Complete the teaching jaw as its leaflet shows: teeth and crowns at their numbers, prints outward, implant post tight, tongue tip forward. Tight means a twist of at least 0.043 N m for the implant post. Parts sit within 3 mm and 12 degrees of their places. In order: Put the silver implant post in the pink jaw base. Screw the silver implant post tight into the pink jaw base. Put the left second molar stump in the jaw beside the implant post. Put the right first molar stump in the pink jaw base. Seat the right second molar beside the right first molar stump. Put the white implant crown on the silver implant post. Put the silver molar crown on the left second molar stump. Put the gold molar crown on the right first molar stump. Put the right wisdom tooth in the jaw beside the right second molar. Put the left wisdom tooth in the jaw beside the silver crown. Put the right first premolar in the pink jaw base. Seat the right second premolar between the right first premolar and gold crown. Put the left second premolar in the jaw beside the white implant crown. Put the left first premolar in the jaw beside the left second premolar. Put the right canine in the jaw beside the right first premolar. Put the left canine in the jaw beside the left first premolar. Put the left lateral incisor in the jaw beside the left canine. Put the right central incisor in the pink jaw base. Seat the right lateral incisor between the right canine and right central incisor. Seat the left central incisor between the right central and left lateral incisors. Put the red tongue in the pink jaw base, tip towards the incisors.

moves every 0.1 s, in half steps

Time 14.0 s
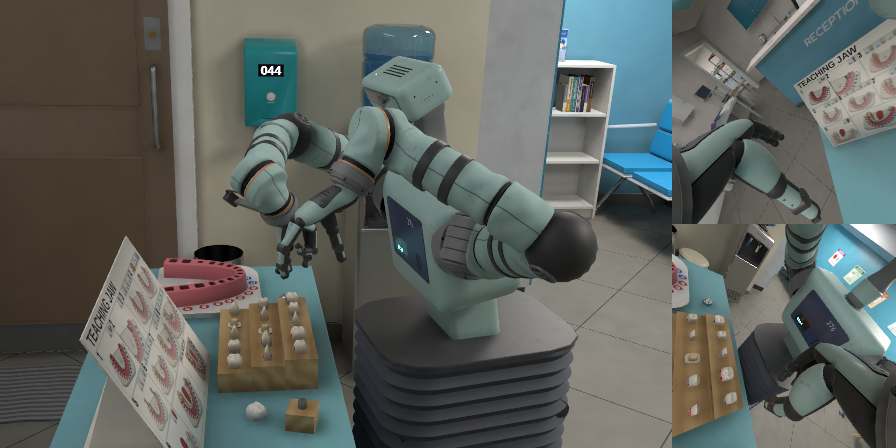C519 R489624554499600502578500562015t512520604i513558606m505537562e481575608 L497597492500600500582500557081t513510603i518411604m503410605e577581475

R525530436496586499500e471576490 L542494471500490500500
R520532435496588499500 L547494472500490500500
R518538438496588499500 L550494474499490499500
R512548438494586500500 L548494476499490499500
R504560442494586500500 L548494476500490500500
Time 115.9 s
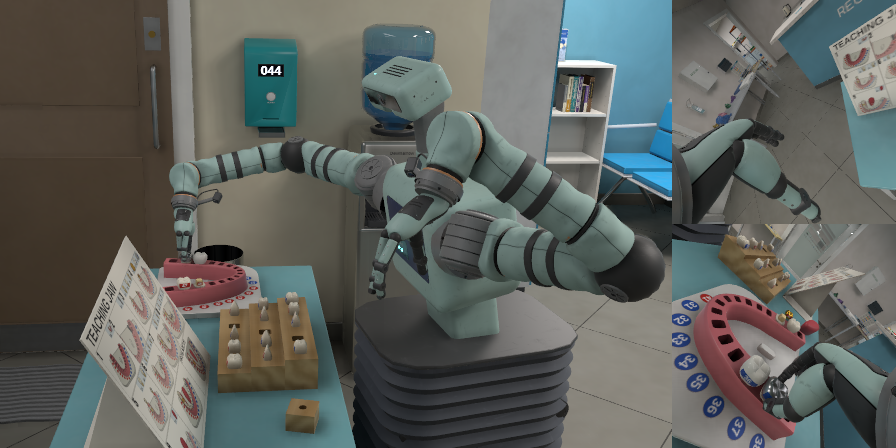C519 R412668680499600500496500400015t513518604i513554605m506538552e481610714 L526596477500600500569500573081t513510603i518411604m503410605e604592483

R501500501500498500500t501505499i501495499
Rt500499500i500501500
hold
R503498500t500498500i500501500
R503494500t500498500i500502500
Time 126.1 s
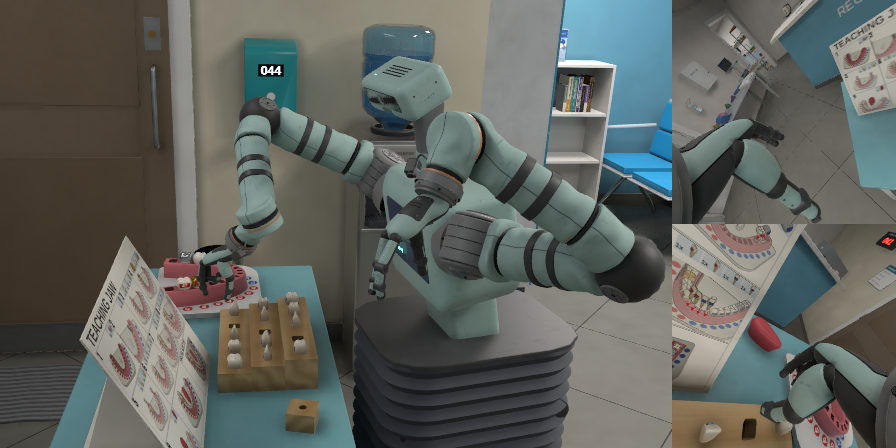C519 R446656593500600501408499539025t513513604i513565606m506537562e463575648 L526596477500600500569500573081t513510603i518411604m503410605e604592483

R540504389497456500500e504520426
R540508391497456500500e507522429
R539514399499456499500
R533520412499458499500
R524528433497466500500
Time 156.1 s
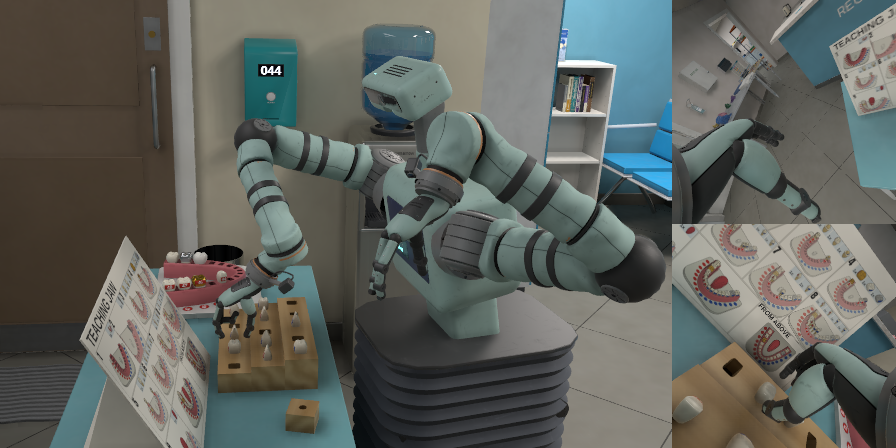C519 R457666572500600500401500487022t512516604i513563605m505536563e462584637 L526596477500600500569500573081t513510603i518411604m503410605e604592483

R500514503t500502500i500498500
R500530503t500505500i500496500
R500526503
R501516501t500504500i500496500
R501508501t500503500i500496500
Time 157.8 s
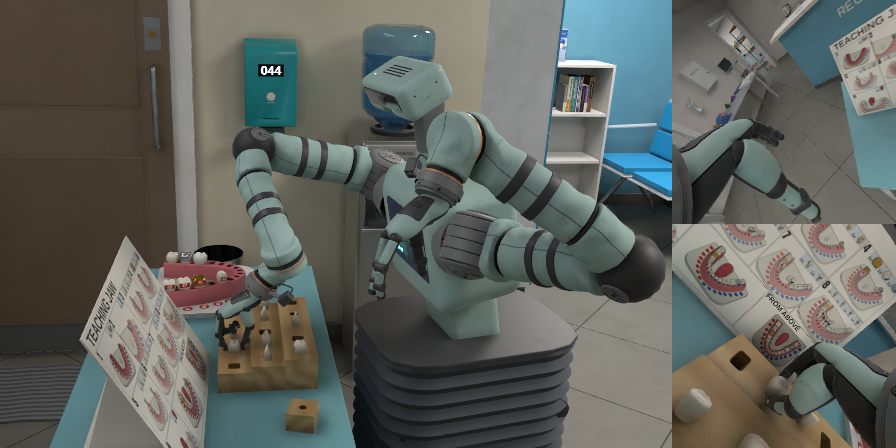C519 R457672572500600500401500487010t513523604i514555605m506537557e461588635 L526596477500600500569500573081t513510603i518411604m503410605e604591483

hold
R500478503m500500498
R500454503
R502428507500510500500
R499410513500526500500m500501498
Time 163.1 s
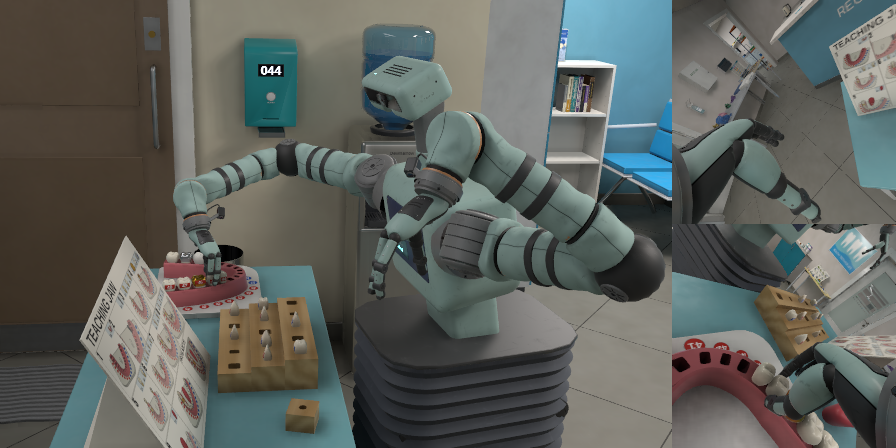C519 R433669647500600500549500413014t513521604i514559606m506538553e476610709 L525596477500600500569500573081t513510603i518411604m503410605e604592483

R503478500t500494500i500505500m500499504
R504456498m500499506
R513430485500492500500i500503499m500499507
R526414464500482500500i499501500m500500505
R542426435501470499500m500500504
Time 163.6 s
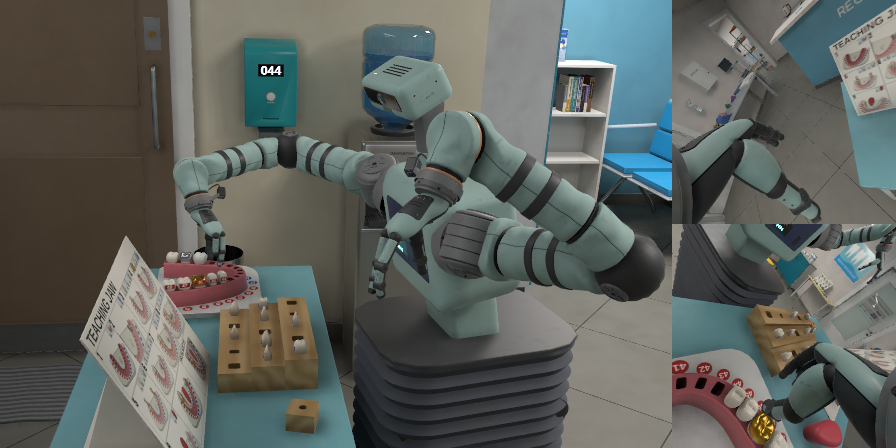C519 R437653641499600500557501418021t513516604i513563605m506536560e476605709 L526595477500600500569500573081t513510603i518411604m503410605e604592483

R557448412500462497500
R565466400499460499500
R568476397499460499500e455500436
R569484398500460500500
R569490398500462500500
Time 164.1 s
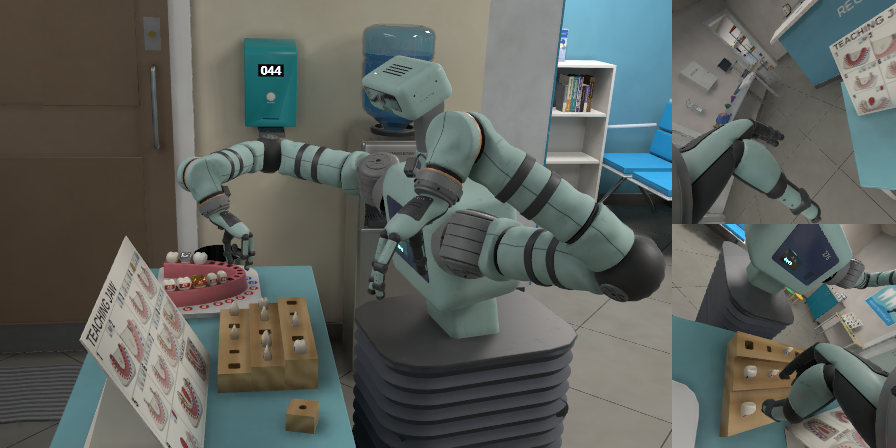C519 R455646613500600501584501446021t513516604i513563606m506536562e464604692 L525596477500600500569500573081t513510603i518411604m503410605e604591483

R570494397499464499500
R568498397499464499500
R568500397497462500500
R570502397497462500500
R569506398499462499500
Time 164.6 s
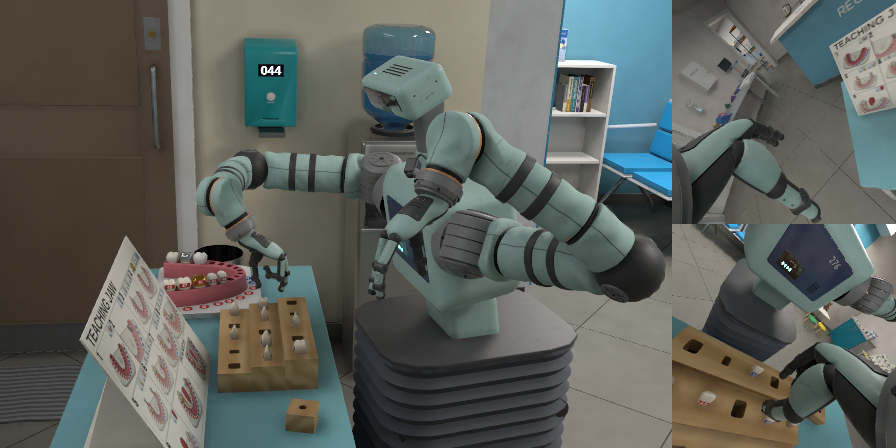C519 R475647584500600501598500479021t513516604i513563606m506536562e455606662 L525596477500600500569500573081t513510603i518411604m503410605e604591483

R565512400499462499500
R561520407497462500500
R554528422497466500500
R539538444497474500500
R524544467497482500500
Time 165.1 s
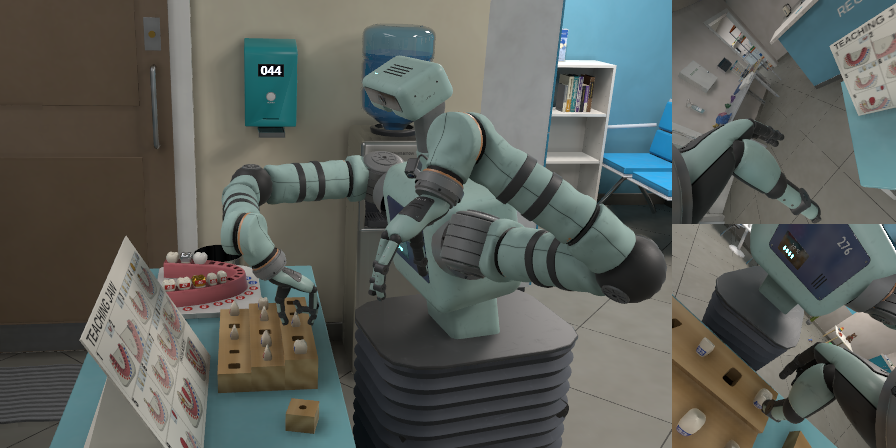C519 R489655563500600501599500511021t513516604i513563606m506536562e460608630 L526596477500600500569500573081t513510603i518411604m503410605e604591483

R509536487497492500500
R503522497497498500500
hold
hold
R501498501
hold
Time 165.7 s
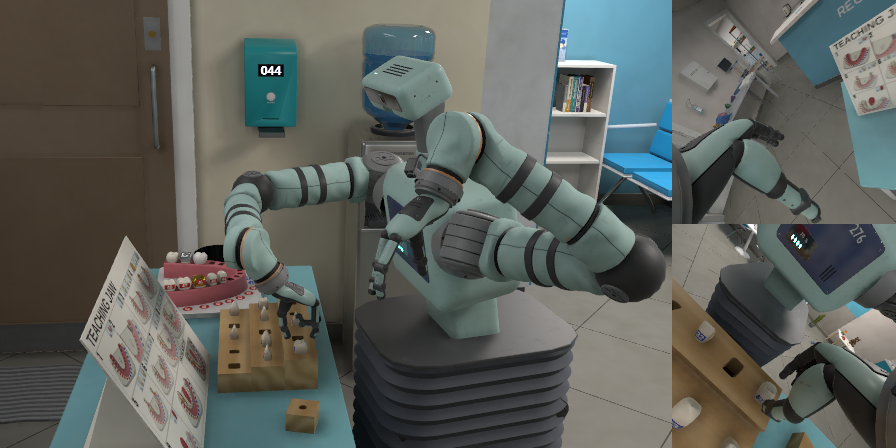C519 R489660561500600500599500513021t513516604i513563606m506536562e461611627 L526596477500600500569500573081t513510603i518411604m503410605e604591483

R502500504t500502500i500496499
R502514504t500504500i500494499
R503528503t500504500i500494500
R501526501t500504500
R500516503t499503500i500496500
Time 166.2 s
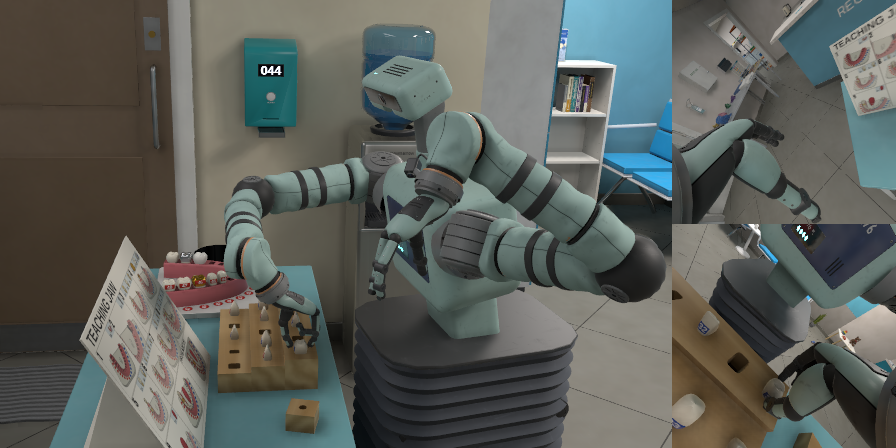C519 R489665561501600500599499513015t513520604i513557605m506536562e461614627 L526596477500600500569500573081t513510603i518411604m503410605e604591483

R500508503t499503500i500495500
Rt500504500i500499500
Rt500502500i500497500
Rt501506499i501492498m500500499
Rt501511497i502487496m500500497
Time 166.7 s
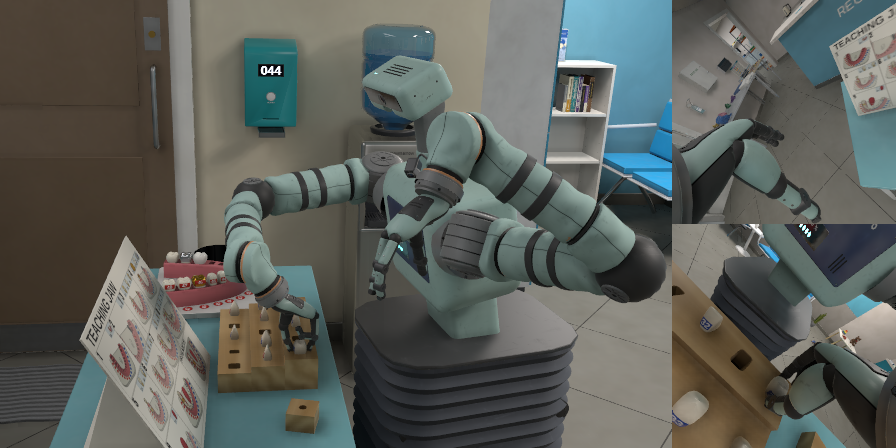C519 R489666562500600500599500513011t513522604i512556606m506536561e461614627 L526596477500600500569500573081t513510603i518411604m503410605e604591483

Rt501512496i502486495
Rt501514496i502485495m500500497
Ri502486496m500500497
R502494504t501513497
R502478504m500500497
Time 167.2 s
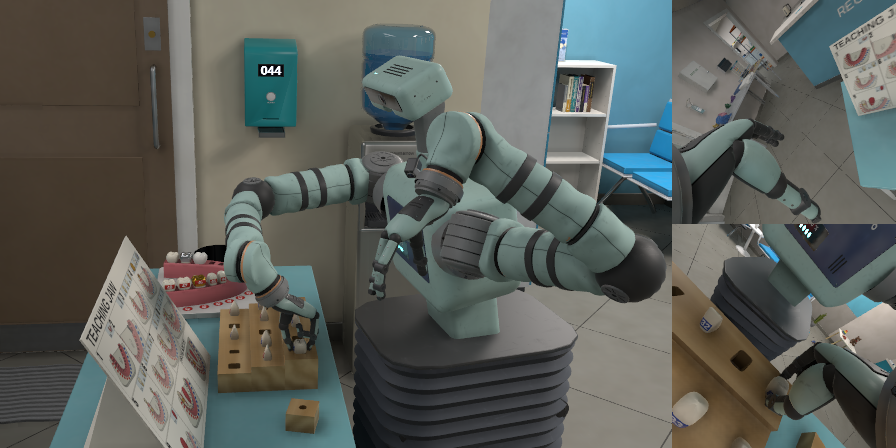C519 R489665562500600500599500513011t513522604i513554605m506536557e461614627 L526596477500600500569500573081t513510603i518411604m503410605e604591483

R500456503
R499426504499502501500
R495404512500506500500m500500498
R474412541500524500500
R452432572500540500500
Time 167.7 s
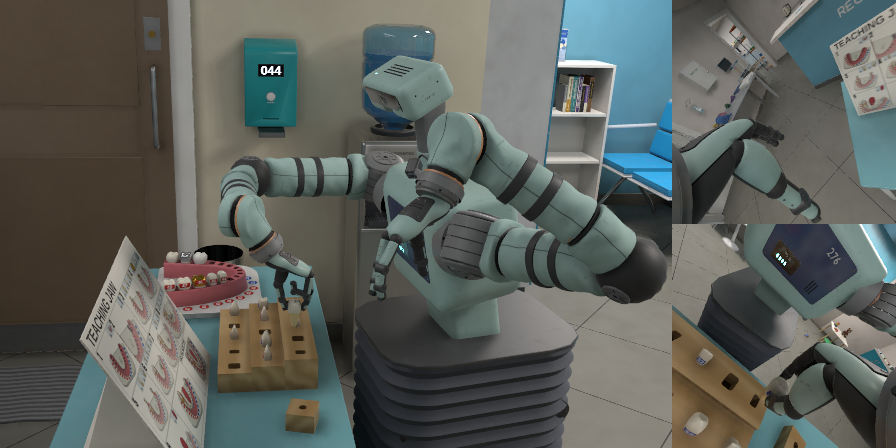C519 R485645567499600499600501500011t513522604i513554605m506537554e459604634 L526596477500600501569500573081t513510603i518411604m503410605e604591483

R437456591501546499500m500501499
R431476599501548499500
R428486599501548499500
R429490598501546499500
R429496600501546499500
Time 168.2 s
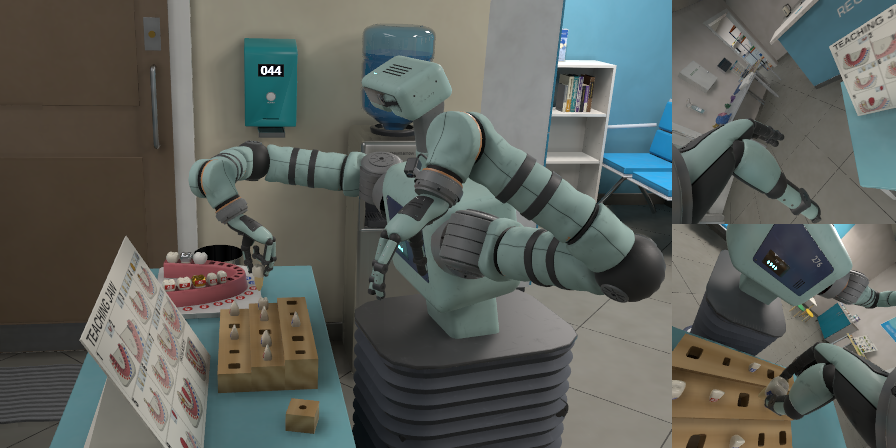C519 R465640593500600499590500456011t513522604i513554605m506537553e456603669 L526596477500600500569500573081t513510603i518411604m503410605e604591483

R429498600501544499500
R429500600501544501500
R429504600501546501500
R429508600501546499500
R431512596500546500500
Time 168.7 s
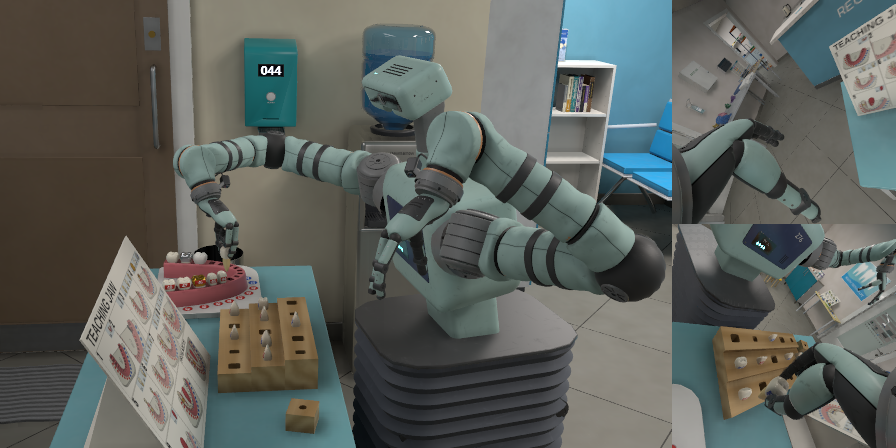C519 R445642621500600499563499422011t513522604i513554605m506537553e466603696 L526596477500600500569500573081t513510603i518411604m503410605e604591483

R439522587501544501500
R446530575501540501500
R462538555501530501500
R479544532501520501500
R491536513500512500500
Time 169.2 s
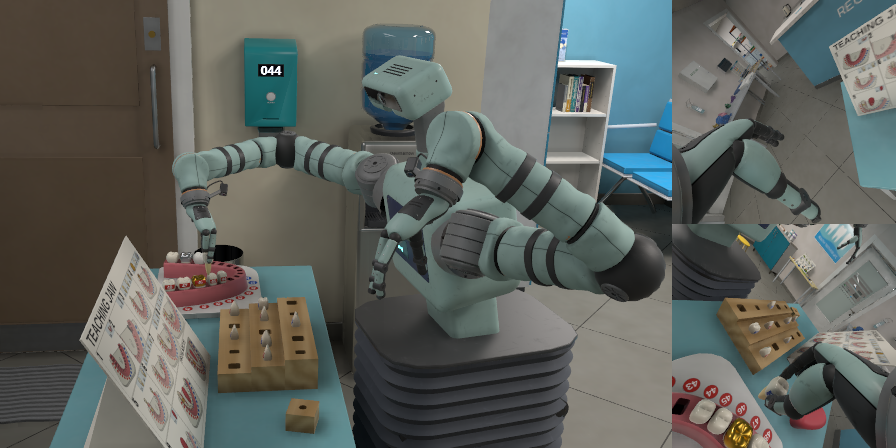C519 R434652636500600500537500407011t513522604i513554605m506537553e474605707 L525596477500600500569500573081t513510603i518411604m503410605e604591483

R499520504
R501508501501500501500
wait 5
R503496500
hold
hold
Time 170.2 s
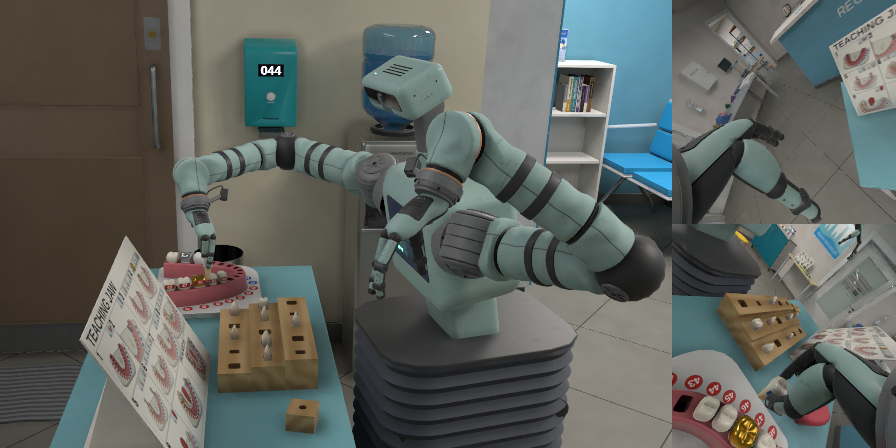C519 R433654636500600500536500407011t513522604i513554605m506537553e474606707 L525596477500600500569500573081t513510603i518411604m503410605e604591483

R503498500
hold
B499500500
B491497500
B476493501
B463490502
B457489502
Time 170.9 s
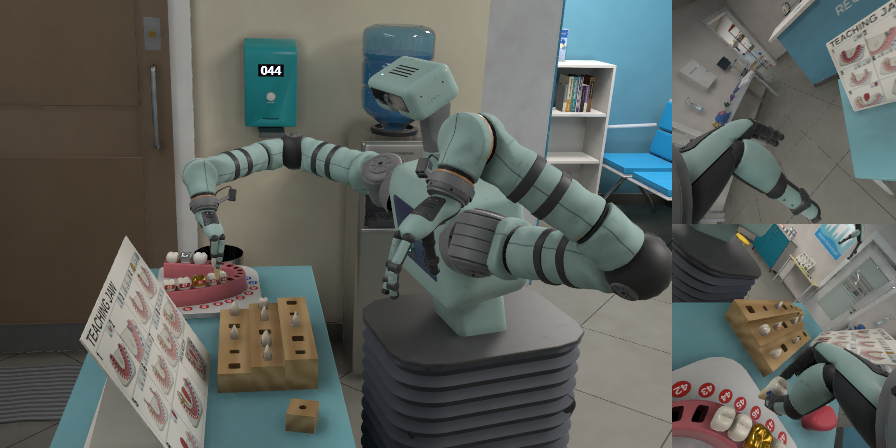C519 R441655640500600500537500407011t513522604i513554605m506537553e483605713 L533596481500600501569499573081t513510603i518411604m503410605e613592489

B459489502
B469491501
B484496501
R484506491
hold
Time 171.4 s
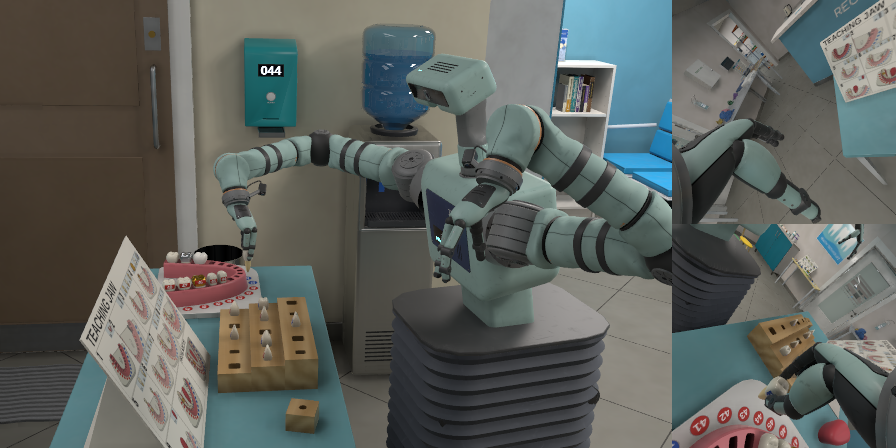C519 R454654648500600500537500407011t513522604i513554605m506537553e493606718 L547595490500600500568500573081t513510603i518411604m503410605e625591495

hold
hold
hold
hold
hold
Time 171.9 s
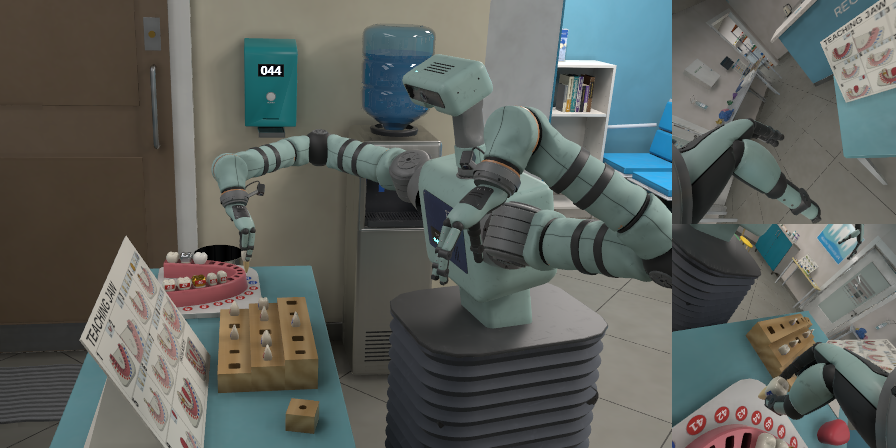C519 R454654648499600500537500407011t513522604i513554605m506537553e494606719 L547595490500600500568500573081t513510603i518411604m503410605e625591496

hold
hold
R494498513500508500500
R483498531500516500500
R467500549500526500500
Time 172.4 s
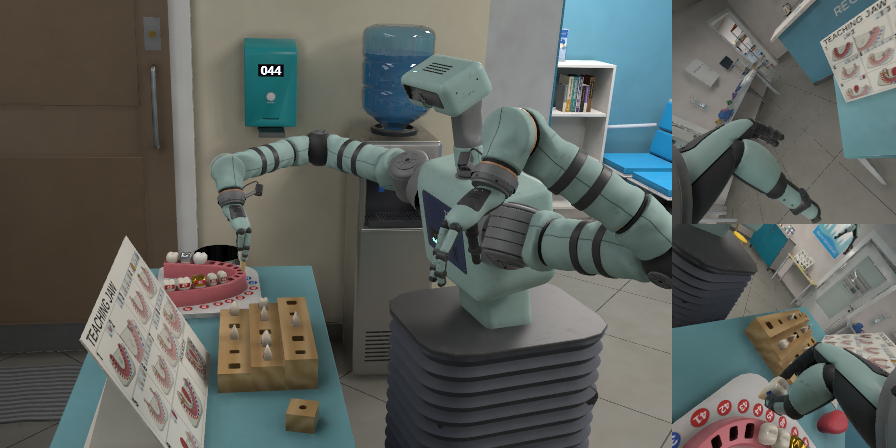C519 R451654650500600500532500405011t513522604i513554605m506537553e495606720 L547596489500600500568500573081t513510603i518411604m503410605e625591496

R453502565500534500500
R443502576500536500500
R441500579501536501500
R448500574501534501500
R454502566500532503500
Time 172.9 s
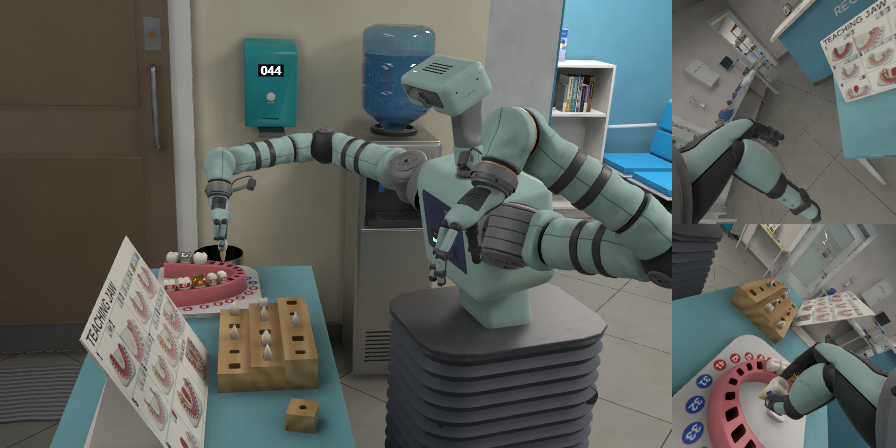C519 R436656670501600500499500400011t513522604i513554605m506537553e498605724 L546596489500600500568500573081t513510603i518411604m503410605e625591496

R461506553500528503500
R471508541500522500500
R483510525500514500500
R492510512501508501500
hold
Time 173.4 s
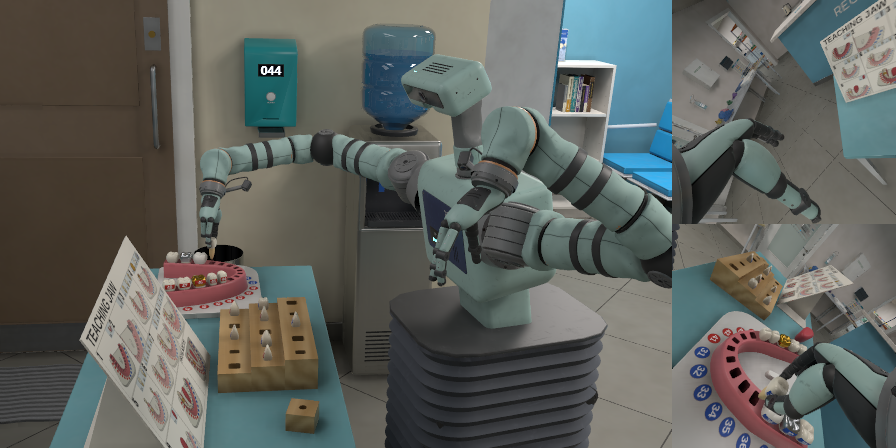C519 R428659679500600500481500402011t513522604i513554605m506537553e499607724 L546596489500600500568500573081t513510603i518411604m503410605e625591496

hold
hold
Rt502514496
R503500500
R501508499
R501516499
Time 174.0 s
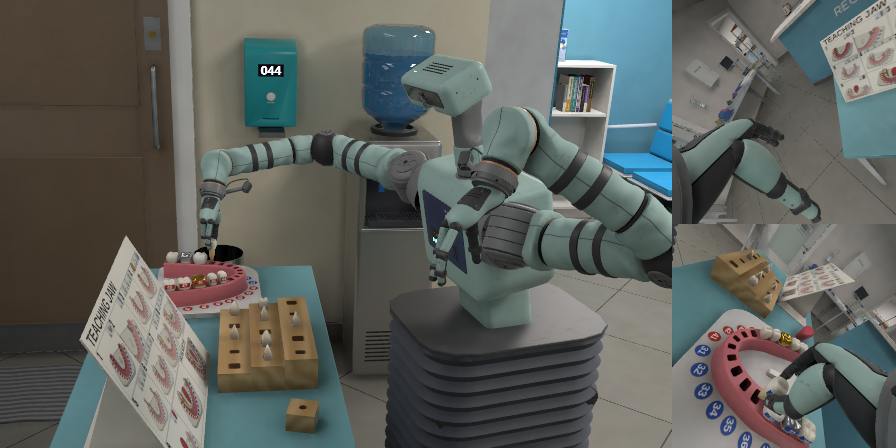C519 R428660679500600500481500402011t513522604i513554605m506537553e499607724 L547596489500600500568500573081t513510603i518411604m503410605e625591496

R503526500
R503534500
R501532501
R501524501
R503512500
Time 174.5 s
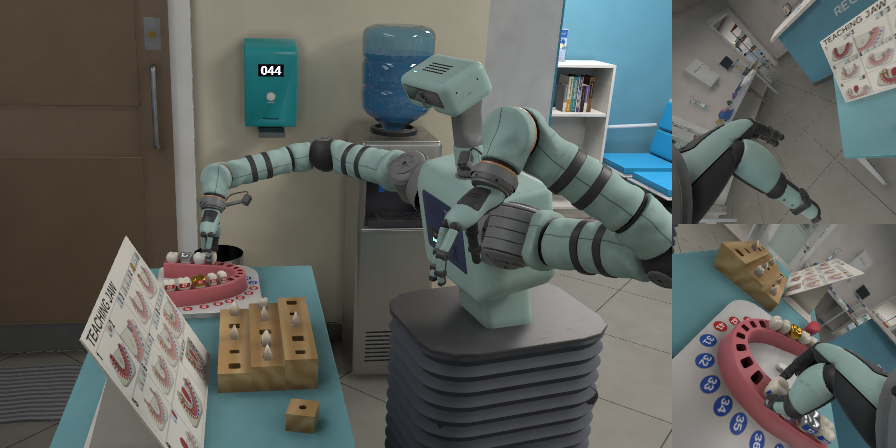C519 R428668679500600500481500402011t513522604i513554605m506537553e498611724 L546596489500600500568500573081t513510603i518411604m503410605e625591496

hold
hold
hold
Rt501510497i502490497
R501498501500498500500t500504499i500497499
Rt500499500i500501500
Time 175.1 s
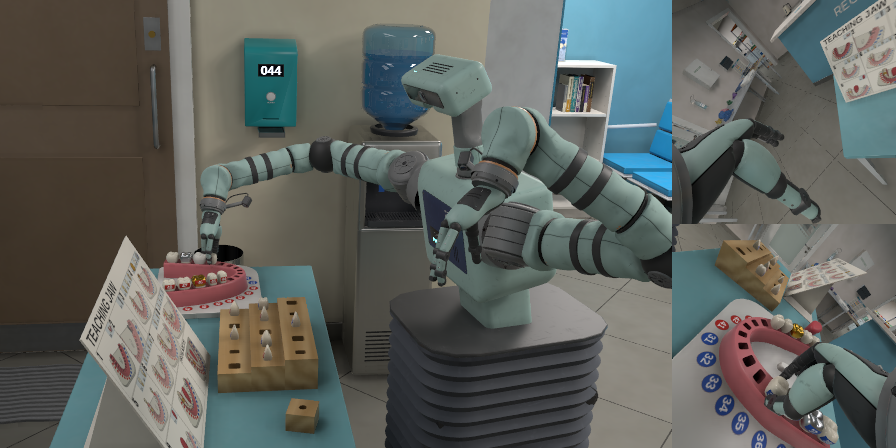C519 R428669679500600500482500402012t513522604i513555605m506537553e498611724 L547596489500600500568500573081t513510603i518411604m503410605e625591496

Rt500499500i500501500
R501496499t500498500i500501500
R501492499t500498500i500502500
R503478500t500495500i500506500m500500501
R504462498500498500500t500495500m500499505
R516448479500478500500t499497500m500499506
